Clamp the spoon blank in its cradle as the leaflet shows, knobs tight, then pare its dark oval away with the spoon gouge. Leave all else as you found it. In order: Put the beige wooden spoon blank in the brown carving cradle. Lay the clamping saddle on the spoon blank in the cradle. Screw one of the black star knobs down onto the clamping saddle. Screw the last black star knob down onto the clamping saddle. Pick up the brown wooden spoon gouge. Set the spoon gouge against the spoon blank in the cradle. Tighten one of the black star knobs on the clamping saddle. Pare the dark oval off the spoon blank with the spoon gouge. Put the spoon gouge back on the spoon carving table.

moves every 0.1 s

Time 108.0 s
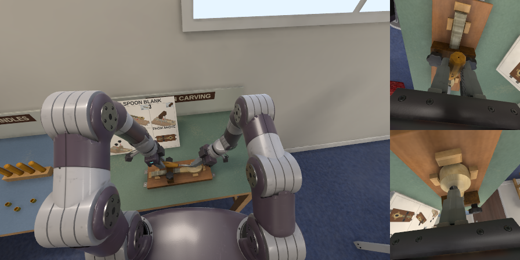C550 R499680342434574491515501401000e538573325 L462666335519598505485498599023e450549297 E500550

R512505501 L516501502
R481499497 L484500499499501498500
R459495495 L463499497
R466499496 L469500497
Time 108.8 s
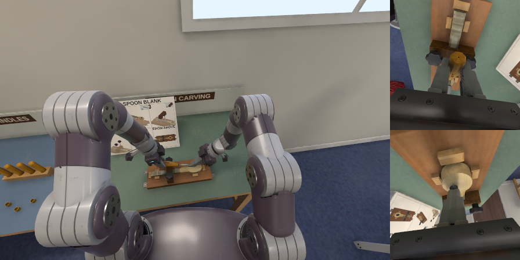C550 R498680343434574491515501401000e538573326 L461666336520598505485498599023e450550298 E500550

R511506502 L513501502
R483500498 L485501500
R465495496 L467500498
R471500497 L472500497
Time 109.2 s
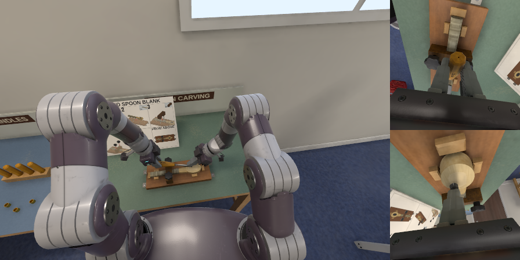C550 R490679342434575490515500401000e534572323 L454666335521598504486499599023e447550297 E500550

R493507499 L492500498
R518508501 L517500501
R532509503 L532500504
R526508503 L527501504
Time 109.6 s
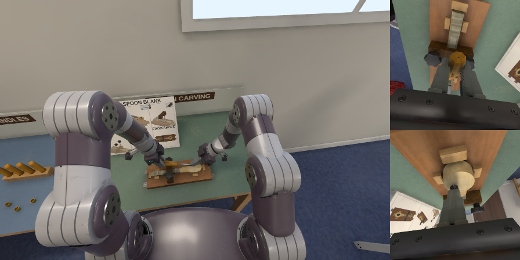C550 R497680344434574491515501401000e537573326 L460666337520598505485498599023e449550298 E500550

R509506501 L511501502
R485500497 L488500498
R469495494 L472499496
R474500494 L476500496
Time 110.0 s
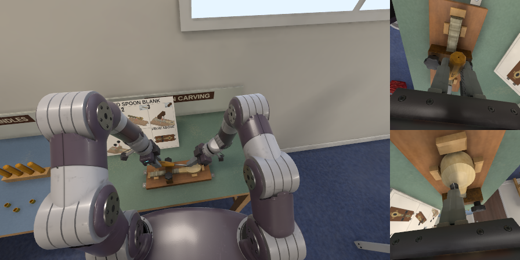C550 R489679342434575490515500401000e533572323 L454666335521598504486499599023e446550296 E500550

R494507498 L493500497
R518509501 L517500501
R532509504 L531500504
R526508503 L527501504
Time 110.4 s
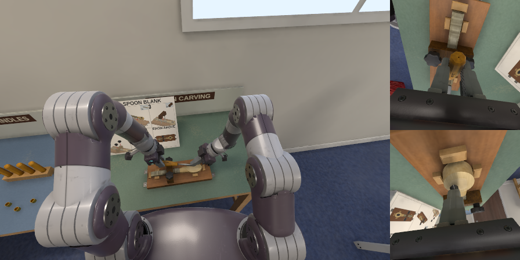C550 R497680344434574491515501401000e537573326 L460666337520598505485498599023e449550298 E500550

R509506501 L511501502
R483500495 L486500496
R466495491 L469499492
R472500492 L474500493
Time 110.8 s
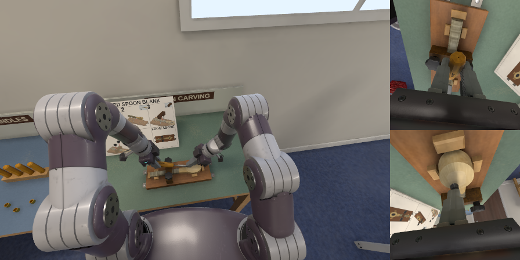C550 R489679341434575490515500401000e533572323 L453666334521598504486499599023e446550296 E500550

R493506496 L493501497
R522508502 L521500502
R540509505 L540500505
R533508504 L534501505
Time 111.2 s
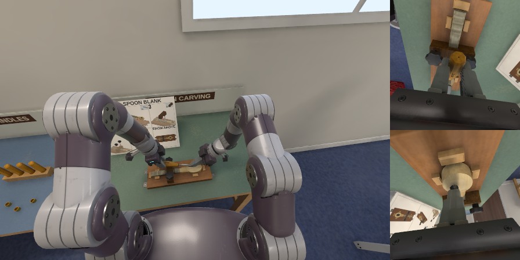C550 R498680343433574491515501401000e538573326 L461666336520598505485498599023e450550297 E500550

R510506500 L513501502
R480500494 L482500495
R460495490 L463499491
R467500491 L470500492
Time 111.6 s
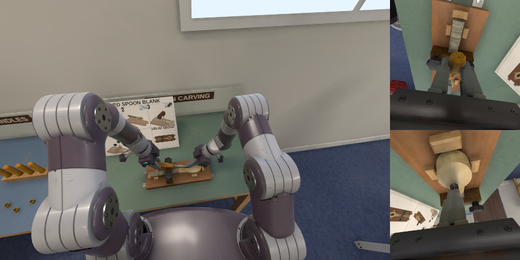C550 R489679340434575490515500401000e533572323 L453666333521598504486499599023e446550295 E500550

R492507496 L492501496
R524509502 L522501502
R543509505 L542500506
R535508505 L537501505
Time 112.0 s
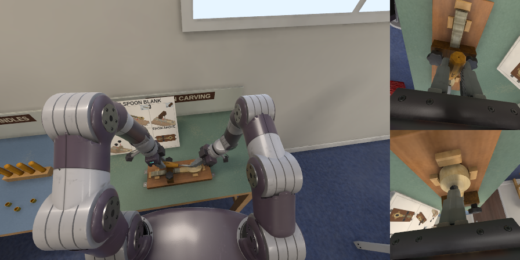C550 R499680342434574491515501401000e538573325 L462666335520598505485498599023e450550297 E500550

R511505501 L514501501
R479500494 L482501495
R458495489 L461500491
R465500491 L468500492
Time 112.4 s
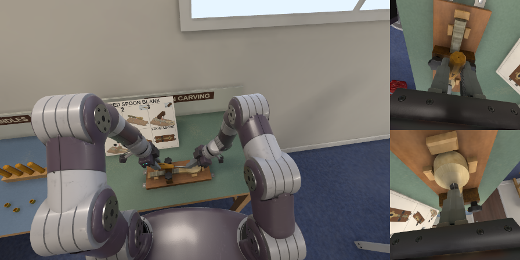C550 R489679339434575490515500401000e533572323 L453666332522598504486499599023e446550295 E500550

R488507496 L488501496
R501508499
L502500500
hold
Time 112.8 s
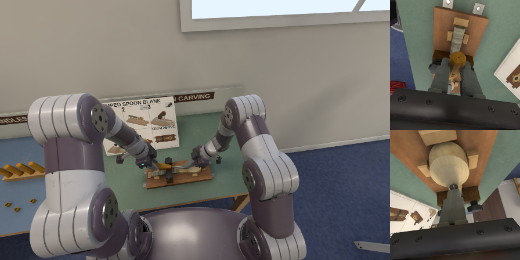C550 R488680340434574491515501401000e531573324 L451666333521598504485499599023e445550295 E500550

hold
R523507502e498505501 L524501503e512498506
R541508506e530506510 L543500506e512499505
R535507505e519506508 L537501505e516501506
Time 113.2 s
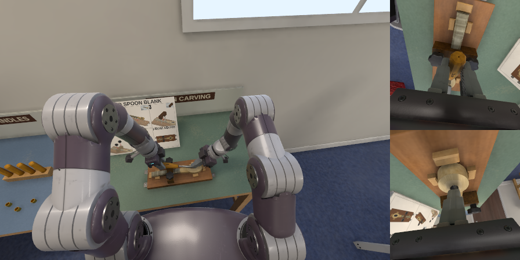C550 R499681341434574491515501401000e538573325 L462667334519598505485498599023e450550297 E500550

R513505501 L516501502
R480499494 L483500495
R458495489 L461499490
R465500491 L468499492
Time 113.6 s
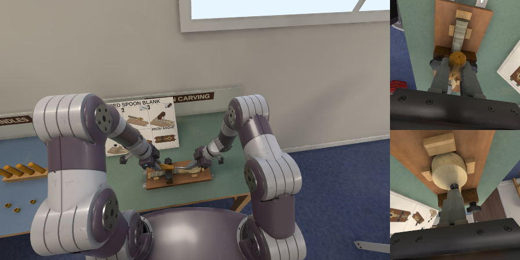C550 R489680338434575490515500401000e533572322 L453667332522598504486499599023e446550295 E500550

R491506496 L491500496
R524508502 L523500502
R543509506 L543501506
R535507505 L536501506
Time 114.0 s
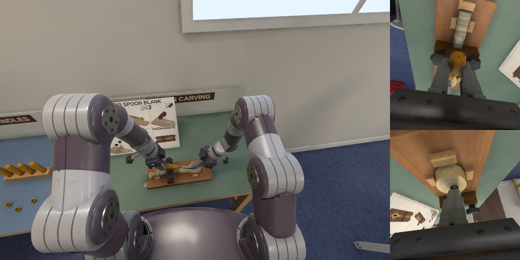C550 R499681341434574491515501401000e538574325 L462667334520598505485498599023e450550296 E500550

R511505501 L514501502
R480500494 L482500496
R459495490 L462499491
R467499492 L470500492
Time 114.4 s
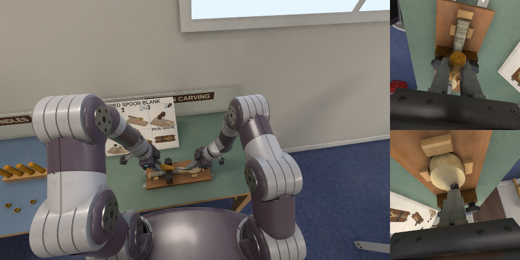C550 R489680338434575490515500401000e533572322 L454667331521598504486499599023e447550294 E500550

R492506496 L491501496
R522508502 L521500502
R540509505 L540500506
R532507504 L534501505
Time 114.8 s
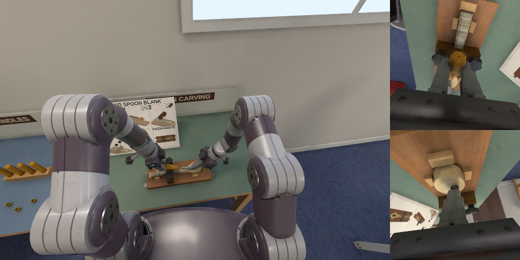C550 R499681340434574491515501401000e538573325 L462667333520598505485498599023e450550296 E500550

R511505500 L513501502
R483500495 L485500496
R465495491 L468499492
R472500492 L474499493
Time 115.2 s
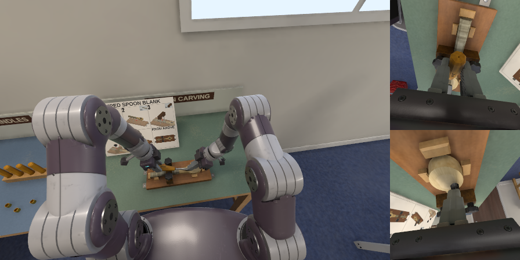C550 R491680337434575490515500401000e534572322 L455667330521598504486499599023e447550294 E500550

R493506496 L492500497
R518508501 L517500502
R532509504 L532500504
R526507504 L527501504
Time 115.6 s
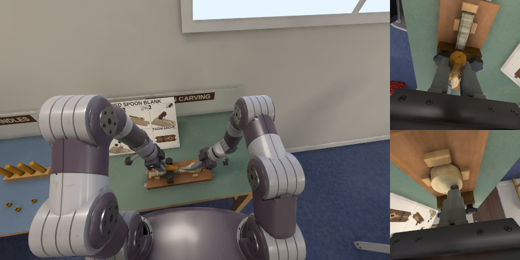C550 R498681339434574491515501401000e538573324 L461667332520598505485498599023e450550295 E500550

R509505501 L511501502
R485500497 L488501498
R469495495 L472500495
R474500495 L476500496
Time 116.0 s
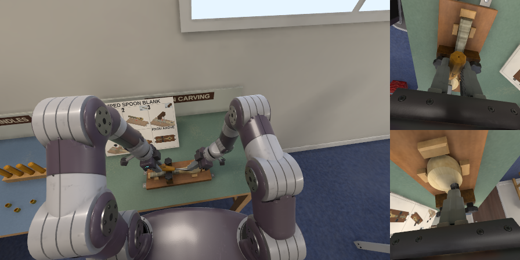C550 R490680337434575490515500401000e533572322 L455667330521598504486499599023e447550293 E500550

R493506498 L493500498
R517508501 L516500501
R532509504 L531500504
R526508503 L527501504
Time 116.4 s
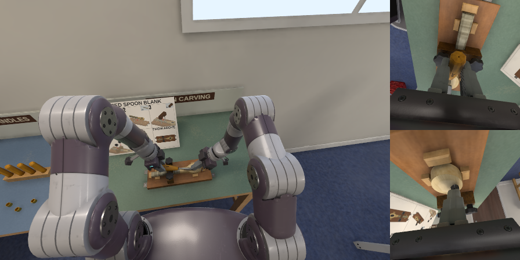C550 R498681339434574491515501401000e538573324 L461667332520598504485499599023e450550295 E500550

R509505501 L511501503
R483500498 L486500500
R465495497 L468499498
R471500497 L473500498
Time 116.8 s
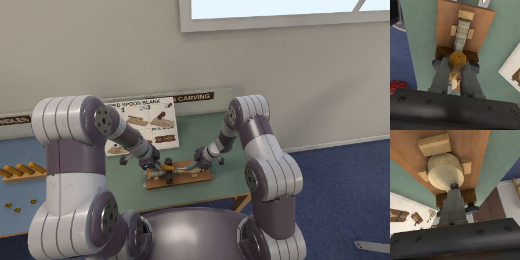C550 R489680337434575490515500401000e533572322 L454667331521598504486500599023e447550294 E500550

R492506498 L492501498
R521508502 L521500501
R539509505 L539500505
R533508504 L534501505
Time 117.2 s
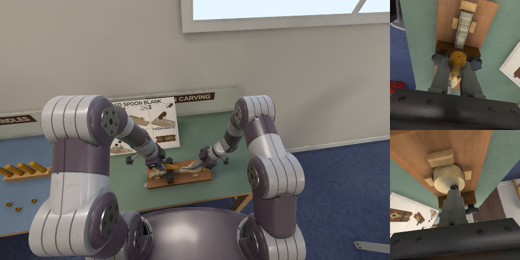C550 R499681340434574491515501401000e538573325 L462667333520598505485498599023e450550295 E500550

R510506501 L513501502
R480500498 L482500499
R459495495 L462499497
R466500496 L468500497
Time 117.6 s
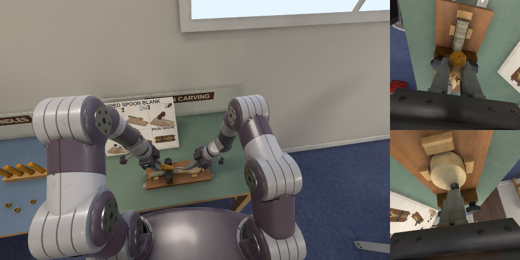C550 R489680338434575490515500401000e533572322 L453667331521598504486500599023e447550294 E500550

R488506497 L487501497
R501508498
hold
hold
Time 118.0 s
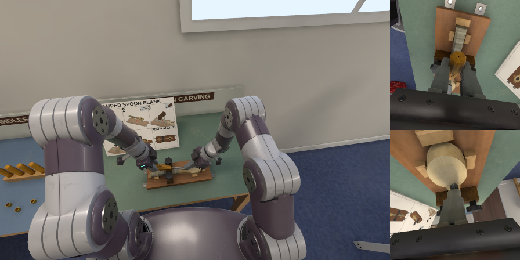C550 R488681339434574491515501401000e531573323 L452667332521598504485499599023e445551295 E500550

L501501500
R504507499 L505501501
R523507502 L524501504
R540507505 L542501506
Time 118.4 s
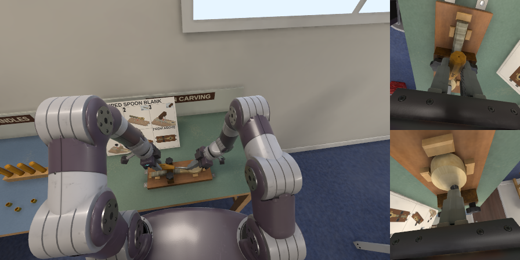C550 R495681340434574491515501401000e536573324 L458667333520598504485499599023e449551295 E500550

R534507505 L536501505
R512505502 L515500502
R479499498 L482500499
R457495495 L460499497
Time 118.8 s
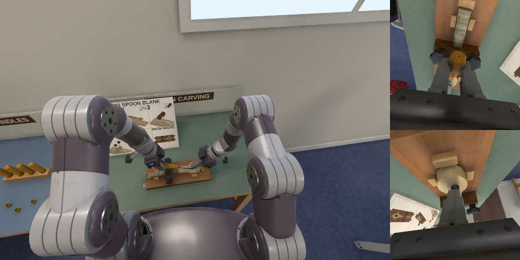C550 R493680340434574490515500401000e536573324 L457667333521598503486500599023e448551295 E500550

R465500496 L467500497
R491506498 L491501498
R524508502 L523500501
R544509505 L543500505
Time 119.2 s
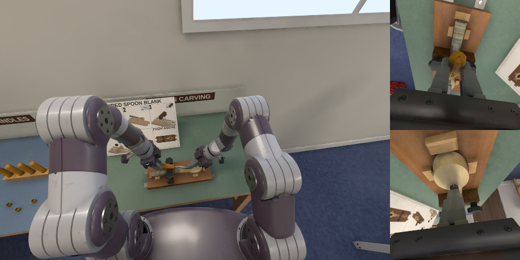C550 R495681341434574491515501401000e535574324 L458667334520598505485498599023e449551296 E500550

R535507504 L536501505
R510505501 L513501502
R478499498 L481500499
R457495496 L460499497
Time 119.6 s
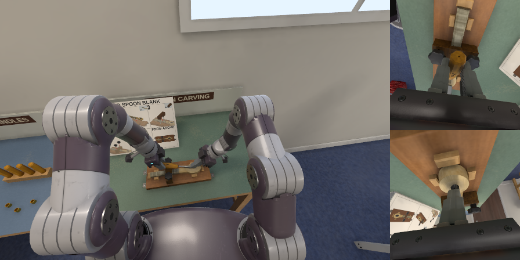C550 R493680340434575490515500401000e536573324 L457667334521598503486500599023e448551295 E500550

R465500496 L467500497
R492506498 L491501498
R524508502 L522500502
R543509505 L543500506
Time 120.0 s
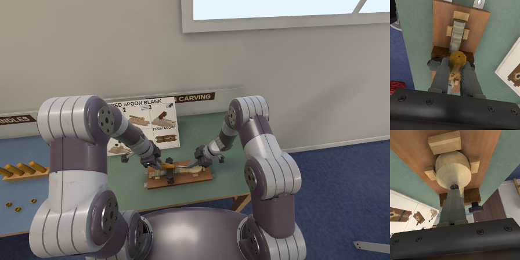C550 R495681342434575491515501401000e535574325 L458667335520598504485499599023e448551296 E500550

R535507504 L536501505
R511505501 L513501502
R479500498 L482500499
R459495496 L461499497
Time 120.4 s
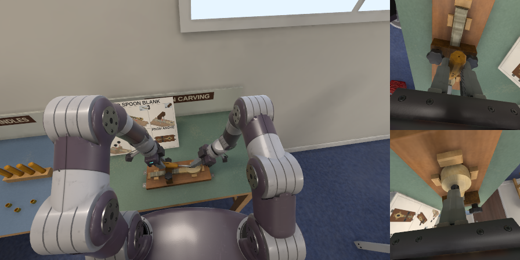C550 R493680341434575490515500401000e536573324 L457667334521598503486500599023e448551296 E500550

R467500496 L469500497
R491506498 L491501498
R522508502 L521500502
R540509505 L540500505
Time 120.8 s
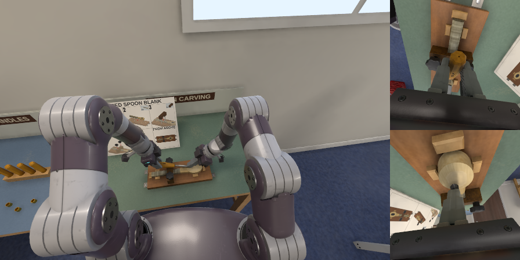C550 R494681343434574491515501401000e535574325 L458667336520598504485499599023e448551297 E500550

R533508504 L534501505
R512506501 L513501502
R483500498 L485500499
R464495496 L467499497
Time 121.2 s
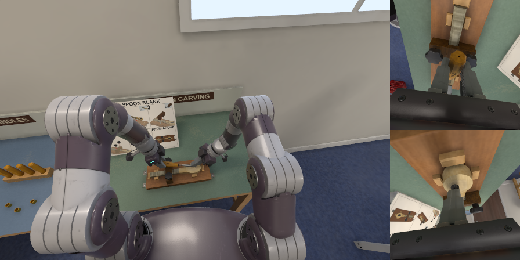C550 R493680342434574490515500401000e536574324 L457667335521598503486500599023e448551296 E500550

R470500497 L472500498
R492507499 L491501499
R518509501 L516500502
R533509503 L531500504
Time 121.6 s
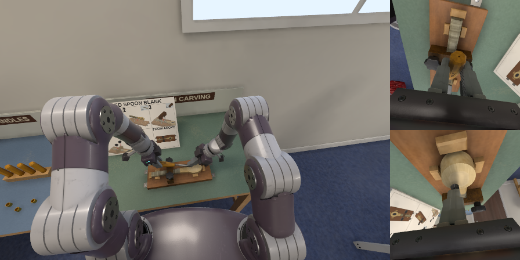C550 R494681343434574491515501401000e535574325 L458667336520598504485499599023e448552297 E500550

R526508503 L528501504
R509506501 L511501502
R485500497 L488500498
R470495494 L472500496
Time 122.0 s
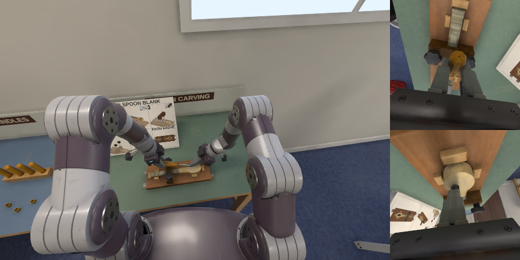C550 R493680343434575491515500401000e536574324 L457667336521598503486499599023e448552296 E500550

R475500495 L476500496
R494507498 L493500498
R518508501 L516500501
R532509503 L531500504
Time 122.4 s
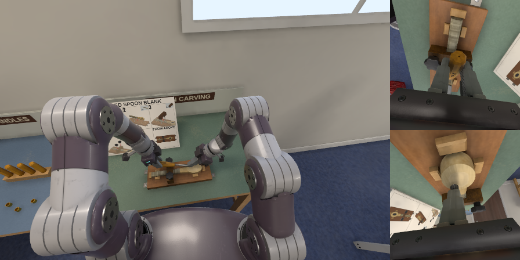C550 R494681343434574491515501401000e535574325 L458667336520598504485499599023e448552297 E500550

R526507503 L527501504
R509505500 L511501501
R483500495 L486500496
R466495491 L469499492
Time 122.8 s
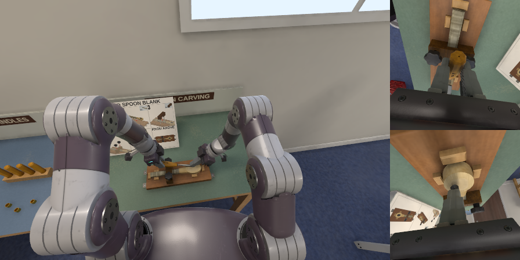C550 R492680342434575490515500401000e535574324 L456667335521598503486499599023e448552296 E500550

R471500492 L474500493
R490506496 L489501496
R501508498
hold
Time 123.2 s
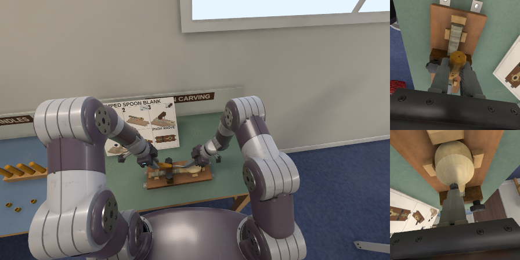C550 R488680342434574491515501401000e531574324 L452667335521598504485499599023e445552296 E500550

hold
hold
R521507502 L522501503
R538508505 L539500506
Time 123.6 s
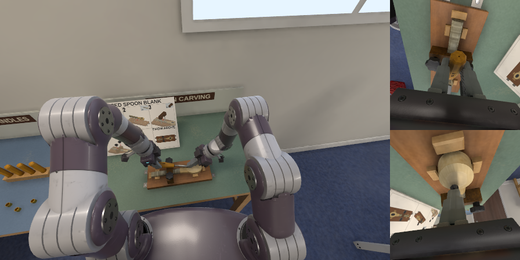C550 R495681342434574491515501401000e535574325 L458667336520598504485499599023e448552296 E500550

R532507504 L534500504
R512505500 L514500501
R482499494 L484500495
R461495490 L463499491
